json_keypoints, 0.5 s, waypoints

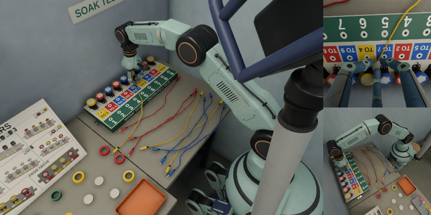R 624 -24 78, 1 0 -100, 53 85 0, 19, tips 0 -17 146, 15 8 147, -16 9 146. Base. Camera -1 489 781, 43 -49 -76, -77 -64 -3
{"arm": {"points": [623.2, -23.8, 197.9, 613.6, -40.5, 77.9, 634.2, -7.4, 78.0], "thumb": [0.0, -17.4, 146.5], "index": [14.8, 8.5, 146.5], "middle": [-15.5, 9.1, 146.4]}, "base": [0.0, 0.0, 0.000]}

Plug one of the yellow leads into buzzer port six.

{"arm": {"points": [625.4, -21.1, 173.4, 613.9, -35.4, 53.2, 638.9, -5.6, 53.6], "thumb": [0.0, -17.7, 146.4], "index": [14.8, 8.3, 146.6], "middle": [-15.4, 9.1, 146.4]}, "base": [0.1, 0.0, 0.000]}
